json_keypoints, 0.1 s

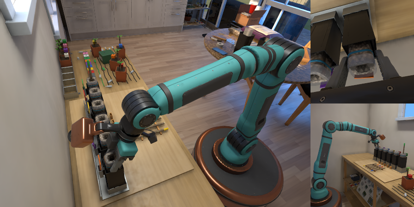R 779 317 955, 39 14 -91, -34 94 0, 52. Camera 696 626 1490, -9 -74 -67, -100 5 8
{"arm": {"points": [732.1, 299.8, 1064.1, 791.7, 283.0, 955.1, 767.2, 351.1, 955.3]}}

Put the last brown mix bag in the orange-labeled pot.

{"arm": {"points": [735.0, 301.8, 1064.2, 799.2, 279.6, 956.6, 770.6, 359.1, 956.4]}}
